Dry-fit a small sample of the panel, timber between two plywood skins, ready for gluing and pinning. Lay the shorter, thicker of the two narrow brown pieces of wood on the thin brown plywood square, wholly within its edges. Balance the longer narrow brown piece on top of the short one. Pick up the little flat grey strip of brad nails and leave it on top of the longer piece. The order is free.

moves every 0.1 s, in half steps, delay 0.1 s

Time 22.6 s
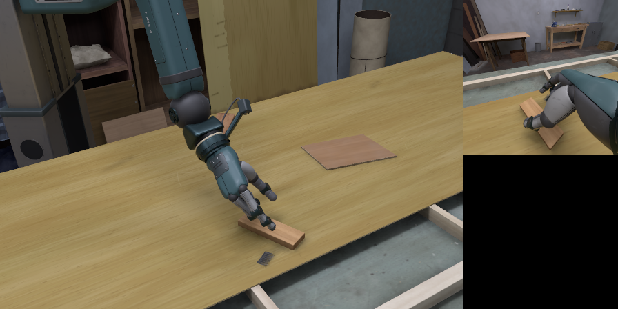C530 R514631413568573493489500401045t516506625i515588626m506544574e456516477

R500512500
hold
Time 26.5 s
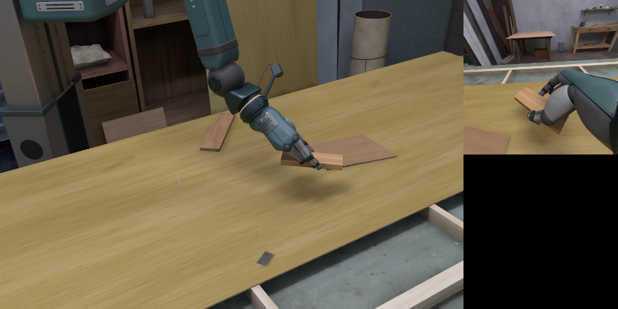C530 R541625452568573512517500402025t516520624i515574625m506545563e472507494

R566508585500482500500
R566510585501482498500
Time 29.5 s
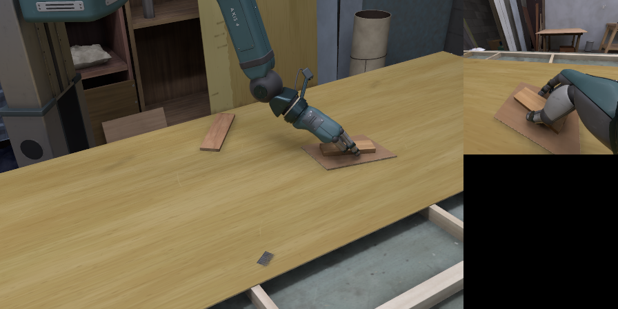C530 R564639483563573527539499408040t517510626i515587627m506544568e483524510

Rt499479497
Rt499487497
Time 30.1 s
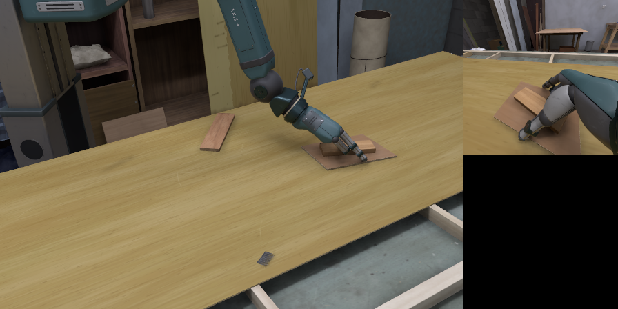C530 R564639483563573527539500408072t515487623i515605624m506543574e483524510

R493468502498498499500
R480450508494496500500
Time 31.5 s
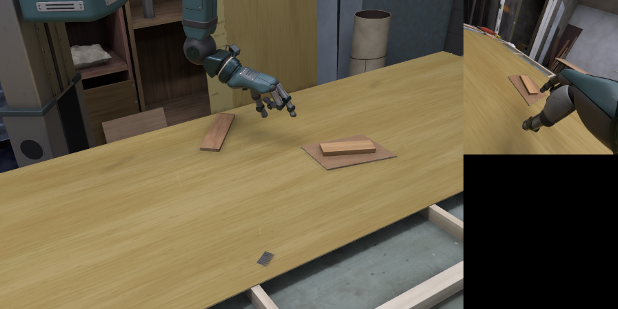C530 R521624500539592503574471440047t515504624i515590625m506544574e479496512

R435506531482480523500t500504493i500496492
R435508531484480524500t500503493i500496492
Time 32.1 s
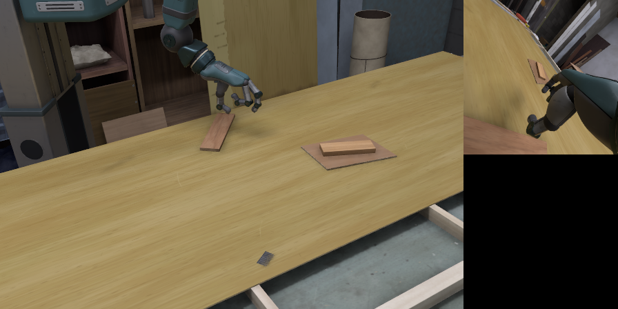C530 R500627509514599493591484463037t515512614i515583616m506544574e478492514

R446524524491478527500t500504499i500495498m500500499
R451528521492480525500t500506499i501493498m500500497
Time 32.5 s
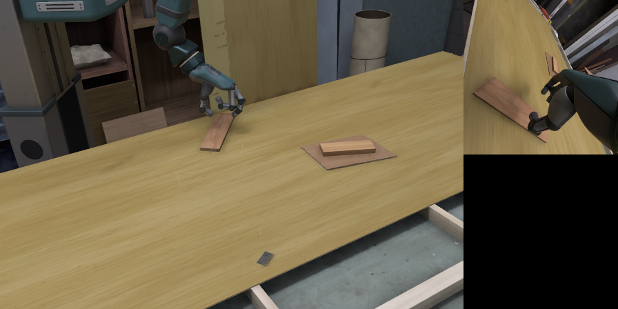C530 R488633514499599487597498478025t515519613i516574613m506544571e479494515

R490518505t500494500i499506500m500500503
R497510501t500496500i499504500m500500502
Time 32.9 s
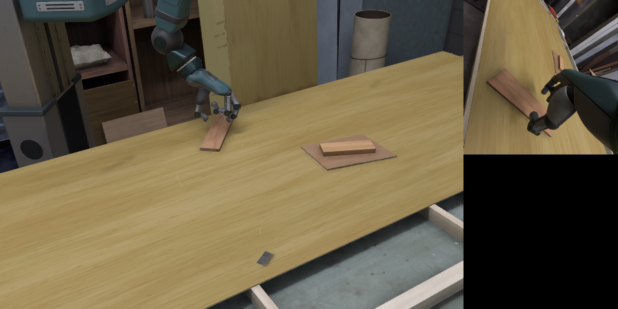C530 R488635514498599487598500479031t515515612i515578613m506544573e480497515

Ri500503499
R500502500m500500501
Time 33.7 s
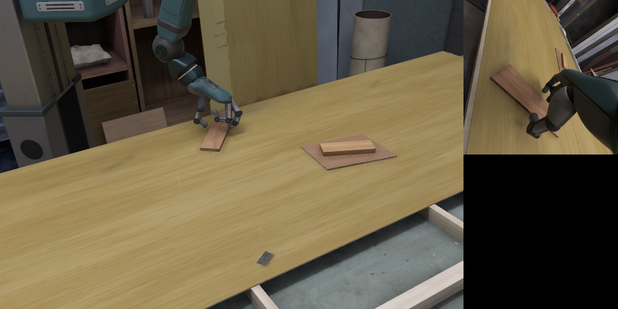C530 R488641514498599487598500479035t516512611i515581612m506544574e482504514

R500518500
R500510500
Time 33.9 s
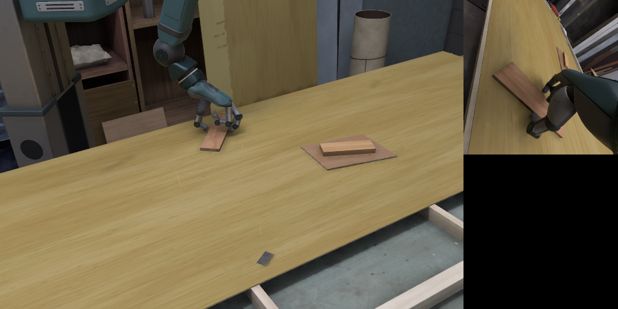C530 R488644514498599487598499478035t516512611i515581612m506544574e483506514

R500504500
hold
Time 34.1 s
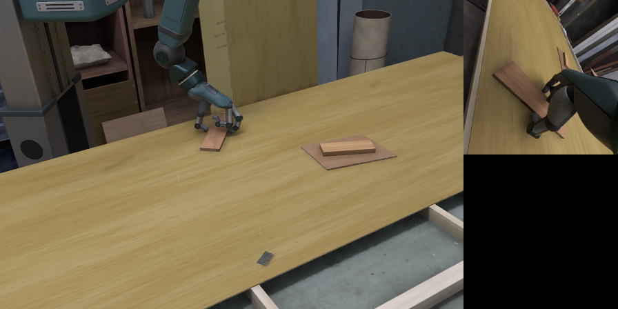C530 R488644514498599487598499478035t515512611i515581611m506544574e483506514

hold
R500506500t500502500i500498500
Rt500505499i501495499m500500498
R498508499t500509499i501492498m500500497
Ri501492498m500500497
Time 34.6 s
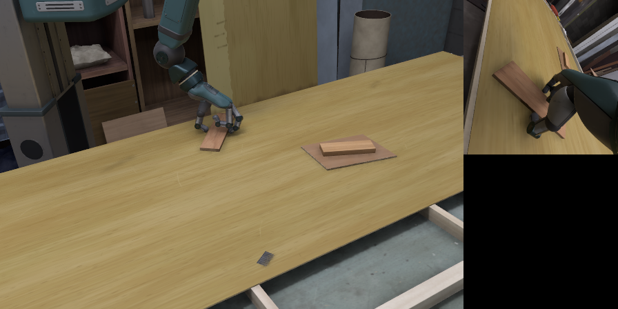C530 R488644514498599487598499478030t515516610i516578610m506544573e483507514

R498506499504506499500t501507499m500500497
R501506498509512499500m500500497
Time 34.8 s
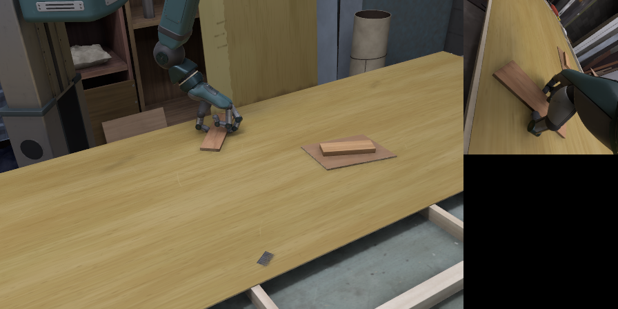C530 R488644514498599487598499478029t515516609i516577610m506544571e483507514

R501506498514520496500m500500497
R499504497516526495500t502506499i501495499m500500497
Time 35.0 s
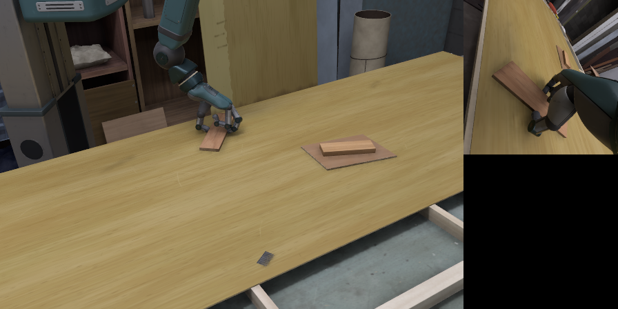C530 R488644514498600493596499471029t514517609i516576609m506544569e483507514

R499504497519530494500
R499504497520530492500m500500497
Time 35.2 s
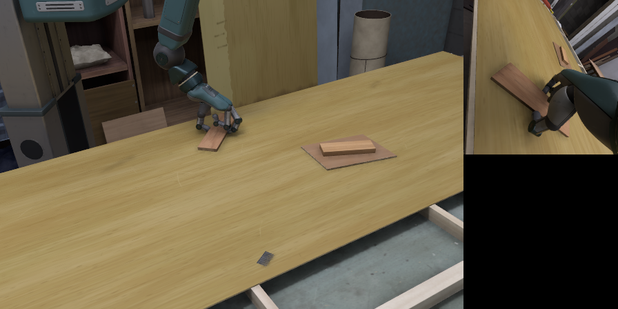C530 R488644514500600498593500464028t514517609i516576609m506544568e482507513

R498504499518530489500
R498504499518530489500m500500497
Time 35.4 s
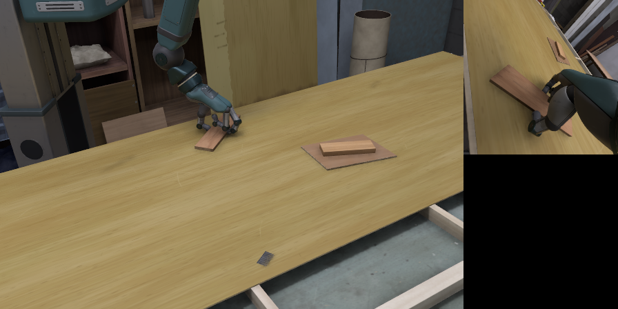C530 R488644514503600504589499454028t514517608i516577609m506544566e482508512

R498504499518530489500
R498506499516530489500
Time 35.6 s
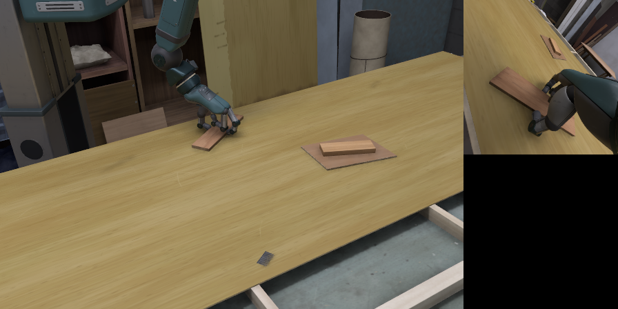C530 R488644515507599510584500445028t514517608i516577609m506544564e482508511

R498506499514524490500t503505500i500494498m500501499
R498506499509516492500
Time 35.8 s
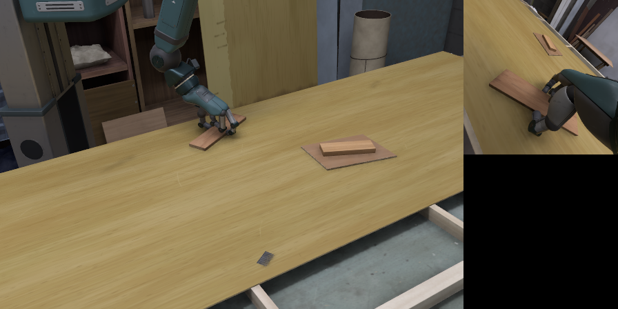C530 R488644515513598515578500437028t514518608i516577609m506544564e482510511

R498508499500500500500
R498510499492488506500
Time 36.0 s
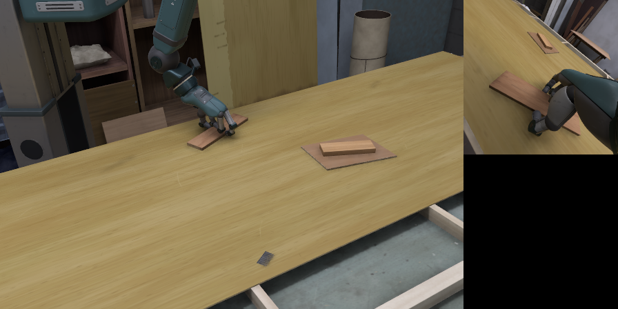C530 R488644515514598516576500435028t515518607i516577609m506545563e482510511

R500510500492488506500
R500508500
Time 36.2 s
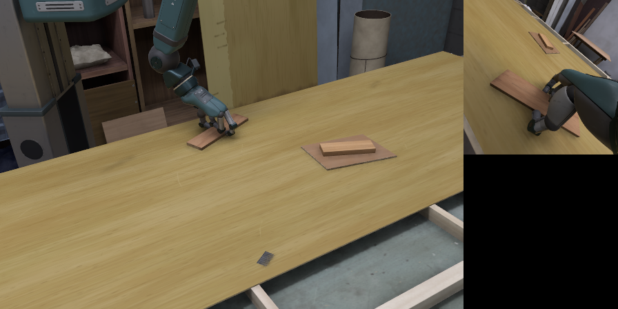C530 R488645515512598514579500438028t516518607i516577608m506545563e482510511

hold
hold
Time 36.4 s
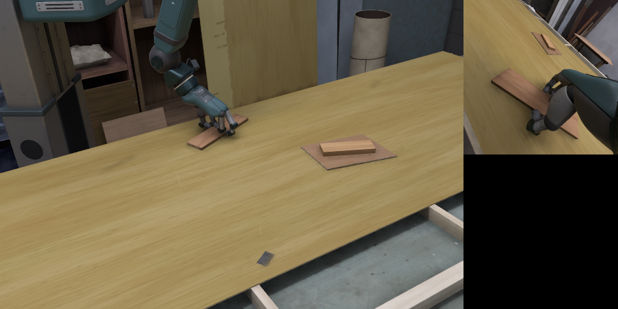C530 R488645515511598514579500439028t517518607i516577608m506545563e482509511

R500498500
R500486500
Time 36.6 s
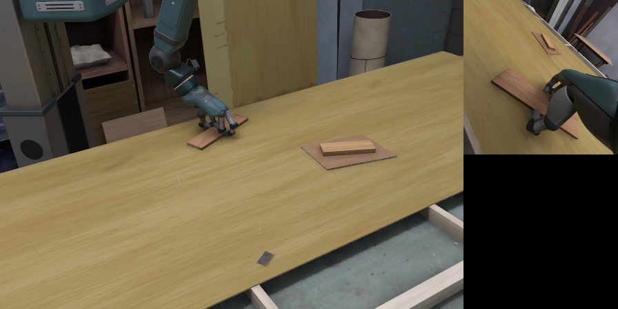C530 R488644515511598514579500439029t517517608i516577608m506545563e482509511

R507470498499500497500t500507498i501492497
R516454495496500492500
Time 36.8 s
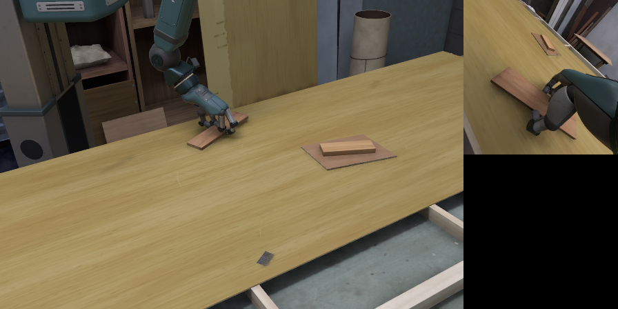C530 R489642514511598513579499439029t517517608i516576608m506545563e481506511

R539448486492500485500
R561450476491498478500
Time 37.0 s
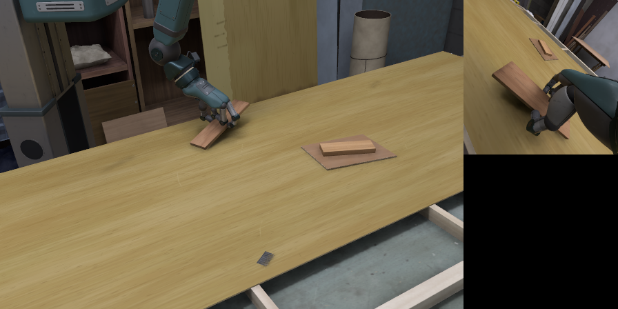C530 R492636513516598511579494440029t517517608i516576608m506545563e481502512

R578460469488498473500
R585468465487498470500
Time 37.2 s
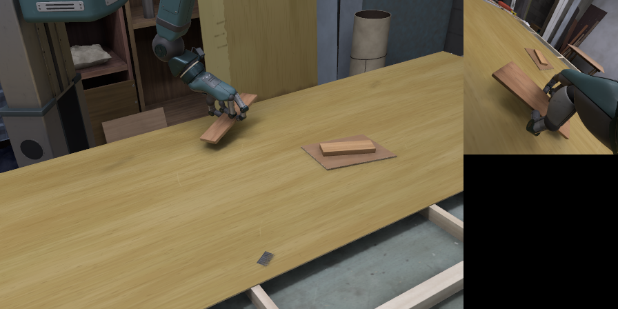C530 R503631509527596506578481441029t516517607i516576608m506545563e480500512

R590478465490500473500
R592484463492500478500
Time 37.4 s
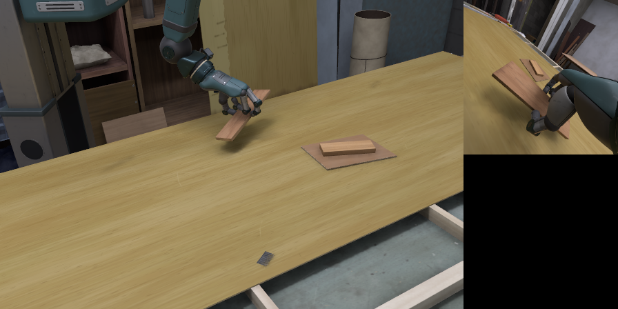C530 R510629506534594503577474441029t516517607i516576608m506545563e480501512

R595490462494498485500
R596492460496498492500
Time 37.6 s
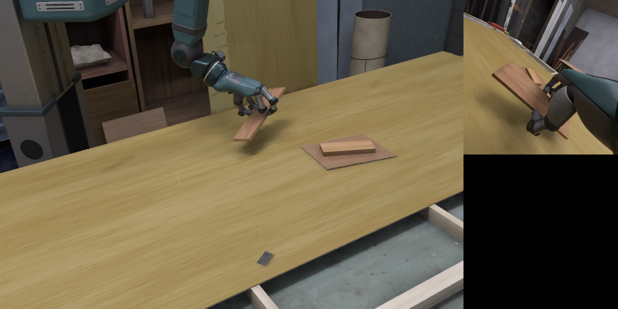C530 R520628502539592501575469442029t516517607i516576608m506545563e481501513

R596494458498500499500
R596496458503500505500
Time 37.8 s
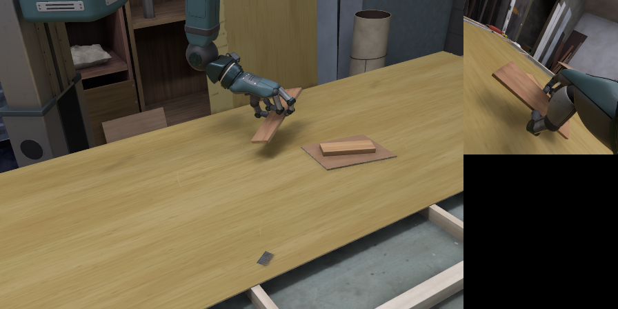C530 R531627498540592501575468443029t516517607i516576608m506545563e481501513

R598500459506500515500
R598504459508500520500
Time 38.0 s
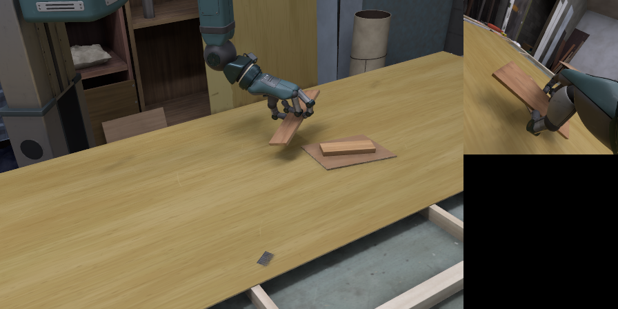C530 R541628494536593503577472442029t516517607i516576608m506545563e481501513

R598508459511500525500
R594514460511500529500
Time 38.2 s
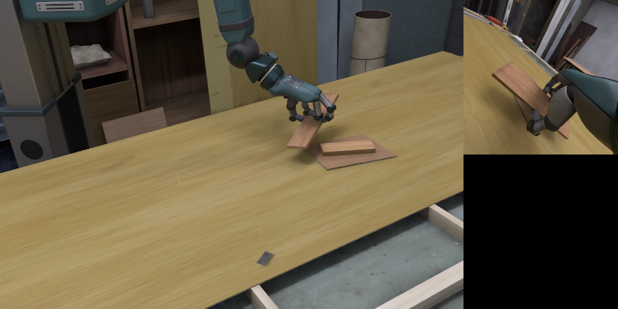C530 R551629490528596507579481442029t516517607i516576608m506545563e481503513

R581516466512500527500
R564520473509500522500
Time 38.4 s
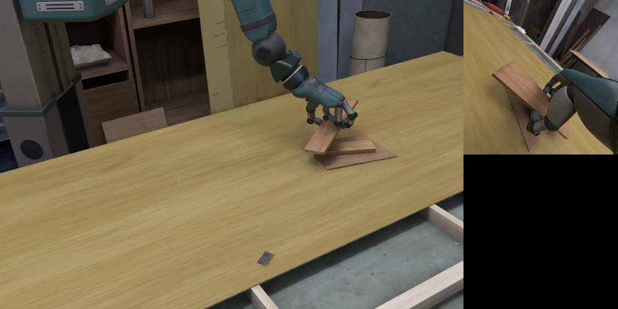C530 R561631486516598512581495441029t516517607i516576608m506545563e482507513

R540520482506500515500
R518518489502500507500
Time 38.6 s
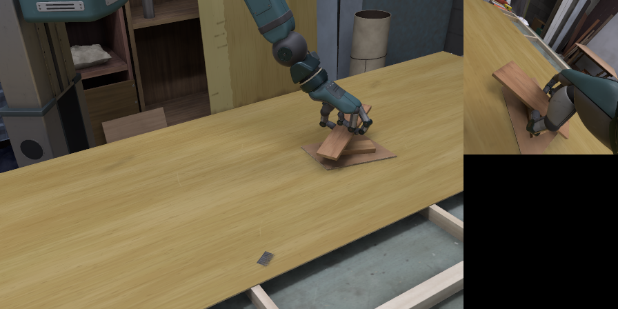C530 R564633484511598514581499441029t516517607i516576608m506545563e483512512

R506510496
R501504498500500500500
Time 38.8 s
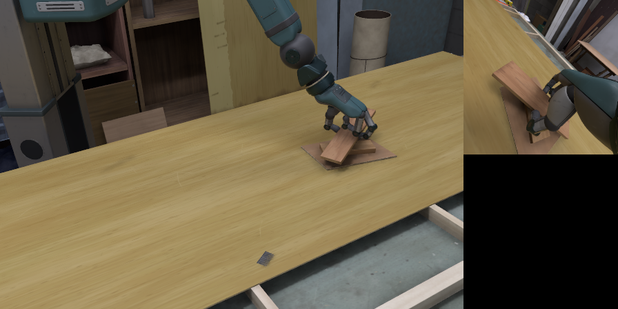C530 R565634484510598514581500441029t516517607i516576608m506545563e483514512

hold
hold
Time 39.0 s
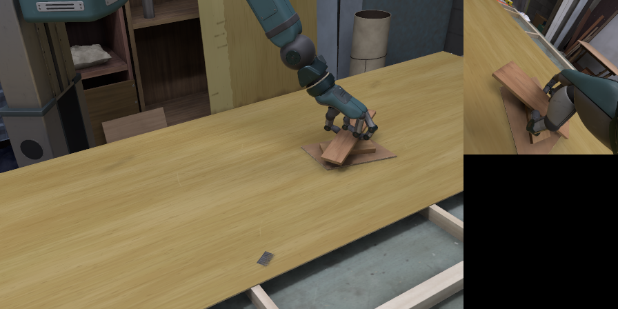C530 R565634484510598514581500441029t516517607i516576608m506545563e483515512

R498508499
R500518500
R500524500
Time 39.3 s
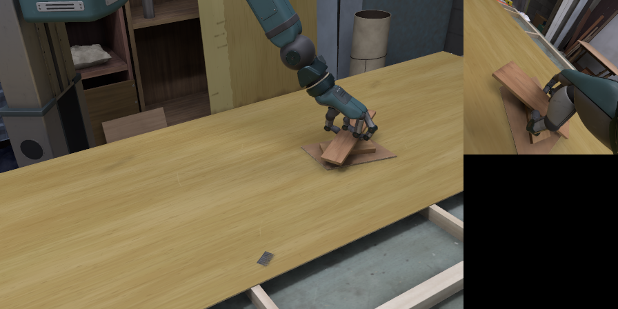C530 R565635484510598514581500441029t516517607i516576608m506545563e484516512

R500524500
R498520499
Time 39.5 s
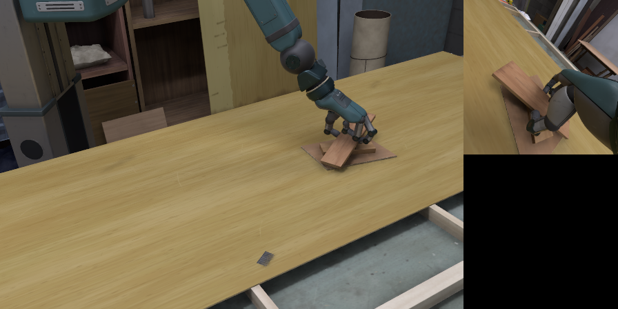C530 R565638484510598514581500441029t516517607i516576608m506545563e484519512

R500516500
hold
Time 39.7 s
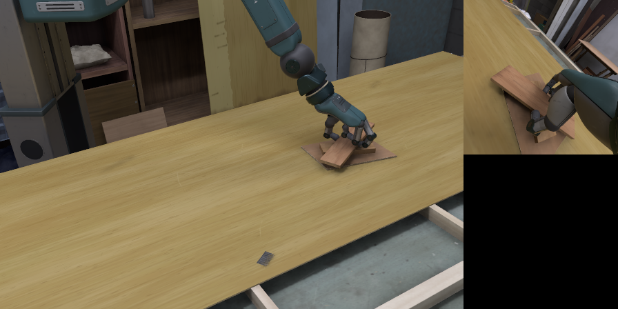C530 R565640484510598514581500441029t516517607i516576608m506545563e484520512

hold
R500504500
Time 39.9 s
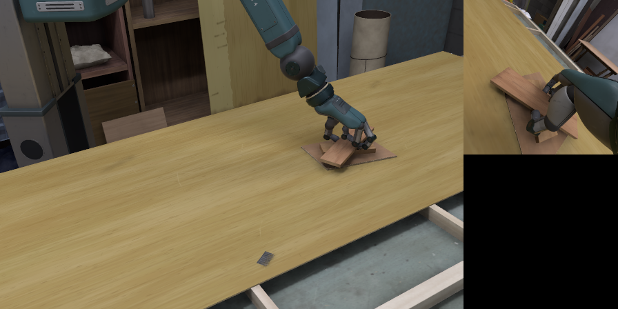C530 R565640484510598514581500441029t516517607i516576608m506545563e484520512

hold
Rt499506499i501495499
R500502500t499502500i500498500
R500500500t500499500i500501500
R500498500t499496501i499503501
Rt500499500i500500499
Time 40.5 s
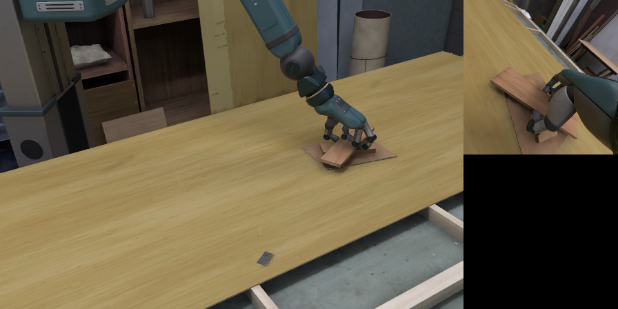C530 R565640484510598514581500441030t516516607i516578608m506545563e484520512

R499496502t500497502i500502502
R499494502t499497504i499503505m500499503
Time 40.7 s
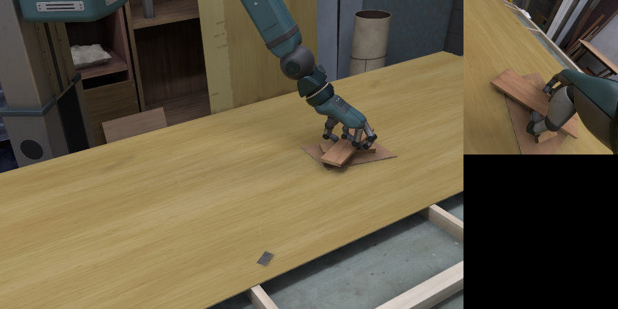C530 R565640484510598514581500441032t516515608i516579608m506545563e484520512

R500492500m500500506
R500490500i500501502m500500506
